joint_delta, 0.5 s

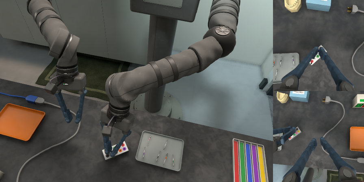R joints 90 34 -93 85 -128 79 -163, 699 -155 110, 41 11 -90, 25 -97 0, 14. L joints 84 6 -94 56 -133 77 -154, 744 -2 48, 42 -6 -90, -14 -99 0, 3. Camera 977 159 722, -59 -18 -79, -31 95 1

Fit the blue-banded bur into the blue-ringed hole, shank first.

L500499499499498501506515
